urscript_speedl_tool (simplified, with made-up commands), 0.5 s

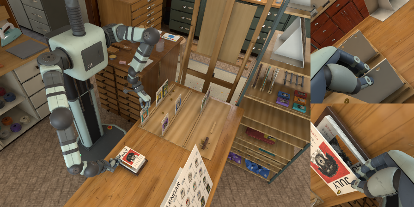R -157 986 562, 52 13 85, -2 99 -13, 0, tips 13 36 104, 19 46 105, 6 45 105, -8 30 51. L -31 917 871, -3 96 -27, -88 10 47, 0, tips 13 -35 104, 20 -45 105, 5 -45 105, -8 -34 51. Base. Camera 1048, 3 71 71, 100 -4 0

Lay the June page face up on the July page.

right: speedl(in_tool([-0.002, 0.017, 0.002, 0.00, 0.00, 0.00]), a=5)
right: rq_move(253)
right: set_thumb([0.000, 0.000, 0.000])
right: set_index([0.000, 0.000, 0.000])
right: set_middle([0.000, 0.000, 0.000])
right: set_ring([0.000, 0.000, 0.000])
left: speedl(in_tool([0.000, 0.000, 0.000, 0.00, 0.00, 0.00]), a=5)
left: rq_move(255)
left: set_thumb([0.000, 0.000, 0.000])
left: set_index([0.000, 0.000, 0.000])
left: set_middle([0.000, 0.000, 0.000])
left: set_ring([0.000, -0.002, -0.008])
set_base([0.000, 0.000, 0.000])
